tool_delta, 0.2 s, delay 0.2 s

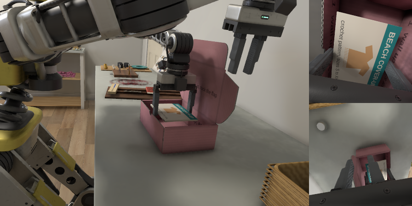R 192 63 501, -5 99 13, -95 -1 -31, 30. L 77 240 697, -1 100 1, 96 0 29, 105. Base. Camera 1098, 2 30 95, 100 -8 0

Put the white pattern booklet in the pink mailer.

R500500500 L499502559499499500496 B500500500
